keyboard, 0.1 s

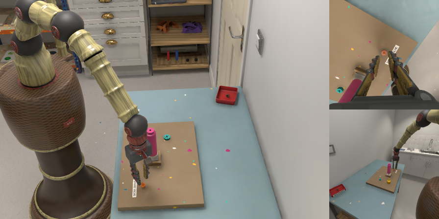R -137 1180 976, -1 100 1, -86 -1 -52, 26. Base. Camera 1275, -2 65 76, 100 4 0

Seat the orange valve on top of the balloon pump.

-
